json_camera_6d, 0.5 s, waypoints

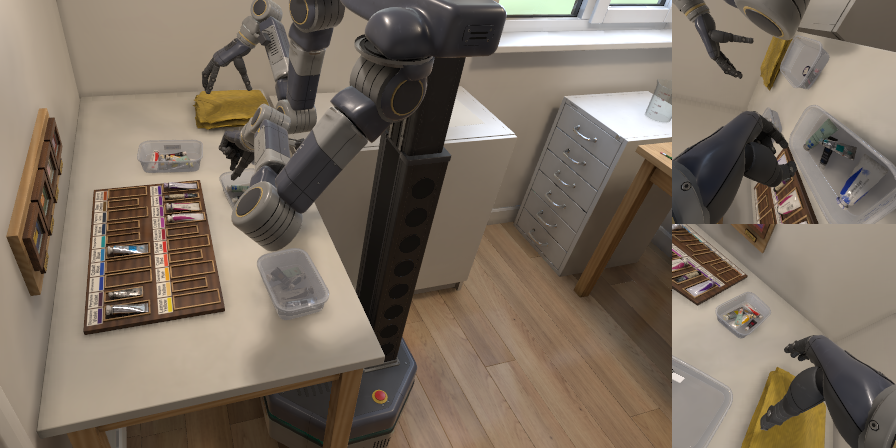R -310 -392 1482, -9 78 62, -95 13 -30, 96, tips 15 -12 123, 21 106 124, 4 106 125, -13 107 122, -28 104 102. L -253 -133 1277, -49 72 50, 23 66 -72, 12, tips 15 -28 124, 15 -66 125, 6 -43 74, -10 -40 66, -21 -39 59. Base. Camera 804, 9 -77 -63
{"right": {"position": [-0.310, -0.392, 1.482], "rotation": [0.313, 0.615, -0.724, -0.946, 0.130, -0.298], "gripper": 0.096, "thumb": [0.015, -0.012, 0.123], "index": [0.021, 0.106, 0.124], "middle": [0.004, 0.106, 0.125], "ring": [-0.013, 0.107, 0.122], "little": [-0.028, 0.104, 0.102]}, "left": {"position": [-0.253, -0.133, 1.277], "rotation": [0.842, 0.232, 0.488, 0.235, 0.656, -0.717], "gripper": 0.012, "thumb": [0.015, -0.028, 0.124], "index": [0.015, -0.066, 0.125], "middle": [0.006, -0.043, 0.074], "ring": [-0.010, -0.040, 0.066], "little": [-0.021, -0.039, 0.059]}, "base": [0.000, 0.000, 0.000]}

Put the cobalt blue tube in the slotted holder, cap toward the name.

{"right": {"position": [-0.310, -0.392, 1.482], "rotation": [0.313, 0.616, -0.723, -0.946, 0.131, -0.298], "gripper": 0.096, "thumb": [0.015, -0.012, 0.123], "index": [0.021, 0.106, 0.124], "middle": [0.004, 0.106, 0.125], "ring": [-0.013, 0.107, 0.122], "little": [-0.028, 0.104, 0.102]}, "left": {"position": [-0.262, -0.141, 1.301], "rotation": [0.859, 0.274, 0.433, 0.100, 0.739, -0.666], "gripper": 0.012, "thumb": [0.015, -0.028, 0.125], "index": [0.015, -0.066, 0.125], "middle": [0.006, -0.043, 0.074], "ring": [-0.010, -0.041, 0.066], "little": [-0.021, -0.039, 0.060]}, "base": [0.000, 0.000, 0.000]}
